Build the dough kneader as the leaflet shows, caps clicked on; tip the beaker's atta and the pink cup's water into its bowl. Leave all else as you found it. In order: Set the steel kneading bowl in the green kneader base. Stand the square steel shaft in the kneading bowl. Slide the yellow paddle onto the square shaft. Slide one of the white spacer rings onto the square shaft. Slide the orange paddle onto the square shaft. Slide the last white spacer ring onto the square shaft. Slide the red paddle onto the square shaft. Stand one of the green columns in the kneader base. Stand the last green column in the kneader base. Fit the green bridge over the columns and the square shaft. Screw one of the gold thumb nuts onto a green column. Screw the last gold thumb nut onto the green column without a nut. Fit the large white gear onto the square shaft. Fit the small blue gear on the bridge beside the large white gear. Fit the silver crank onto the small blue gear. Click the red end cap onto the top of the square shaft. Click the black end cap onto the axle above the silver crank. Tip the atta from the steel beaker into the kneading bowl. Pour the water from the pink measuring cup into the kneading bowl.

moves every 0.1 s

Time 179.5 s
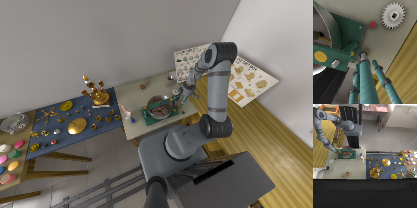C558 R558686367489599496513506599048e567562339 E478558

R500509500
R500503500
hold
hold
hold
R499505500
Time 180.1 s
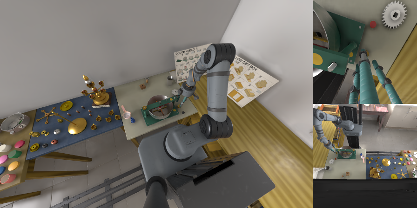C558 R558689367489599496513505599048e567564340 E478558

R499511500
R500518500
R500522500
R499522500
R499519500
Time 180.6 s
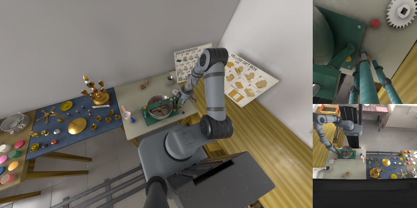C558 R558699366489599496513506599048e567571345 E478558

R500512500
R500506500501500499466
hold
R499500500500500500500
hold
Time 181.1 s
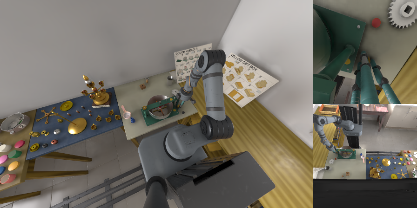C558 R558702367490599496513505599030e566574346 E478558

hold
hold
hold
R500497500
R500491500
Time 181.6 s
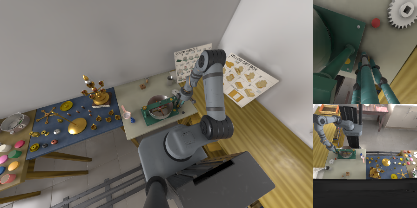C558 R558701367490599496513505599028e566573346 E478558

R500480500
R500469499e501477484
R500458499e502472476
R500451499
R499447499500497500500
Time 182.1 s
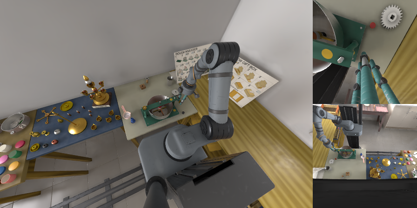C558 R558680367490599497513504599028e567561336 E478558

R497447499500494500500
R492451499500487499500
R488458499501481499500
R485468499501475498500
R483478499501471498500
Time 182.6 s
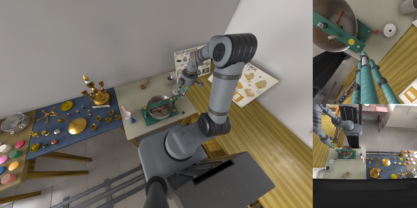C558 R552658366493600497479502598028e564548323 E478558

R481486500501469499500
R481492499501469499500
R482495499501470499500
R483497498501472499500
R486499499501477499500
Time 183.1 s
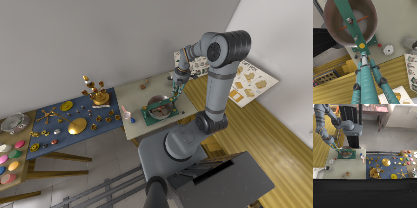C558 R543654365498600496430501572028e559546321 E478558

R490500499500483499500
R494500500500489500500
R497500500500494500500
hold
hold
hold
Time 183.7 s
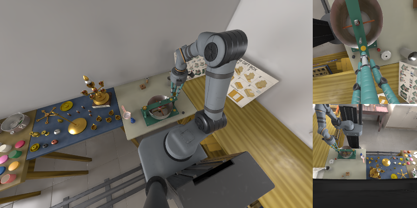C558 R540654365499600496421502561028e556546322 E478558

R501502500500497500500
R502505501500492500500
R504509502500487500500
R505513502500484500500
R504514501500485500500
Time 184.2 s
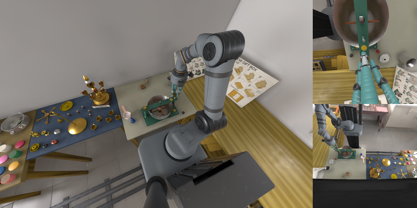C558 R542658366500600496411502546028e556547324 E478558

R503513501500489500500
R501512501500494500500
R500510500e500507503
R500508500500499500500
R500506500
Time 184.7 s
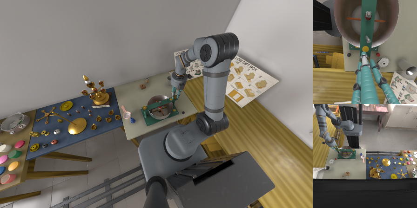C558 R542664366501600495407502536028e555550328 E478558

R500504500
R500503500
hold
hold
R500503500500525500500
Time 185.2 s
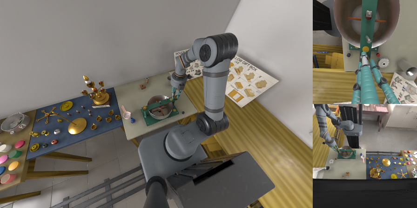C558 R542665366500600496408502539028e555551328 E478558

R500503500500550500500
R500503500500560500500
R500503500500560500500
R499503499500560500500
R499503499500560500500
